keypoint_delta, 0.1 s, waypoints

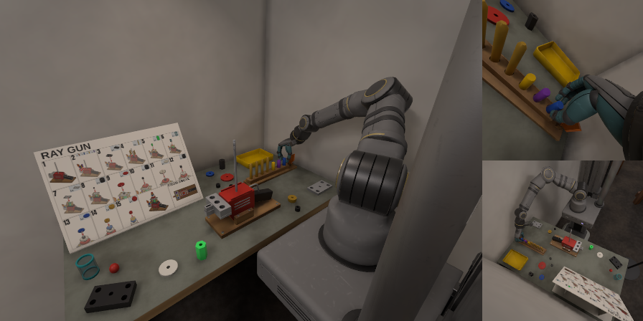R 182 453 911, 0 100 0, -59 0 81, 20, tips 13 23 104, 20 54 105, 5 56 105. Base. Camera 507, -1 45 89, 100 3 0

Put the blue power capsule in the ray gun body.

R500501500494499507505499492t500504500i500494500m500495500 B501499500
